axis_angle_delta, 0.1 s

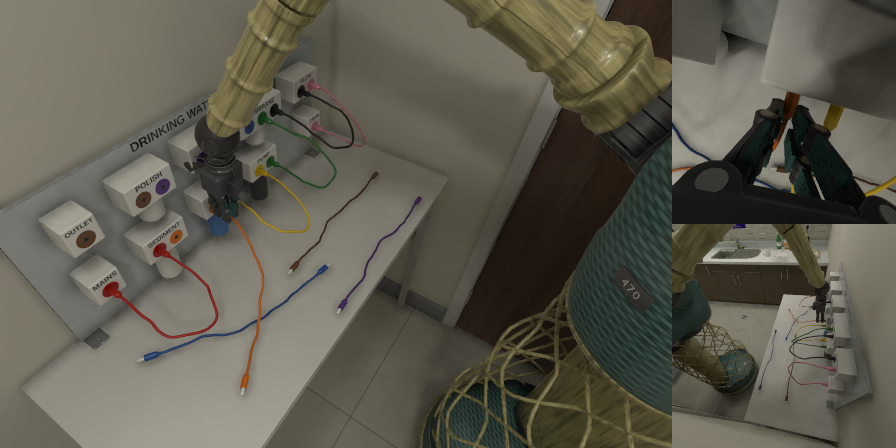R 775 -507 165, 8 -10 -99, -70 -71 1, 13. Base. Camera 683 231 867, -17 -67 -72, -98 20 4

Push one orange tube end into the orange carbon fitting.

position: 0.5 -0.4 0.2; rotation: -0.60 -0.80 0.10 1.8; gripper: 0.0
base: 0.0 0.0 0.0
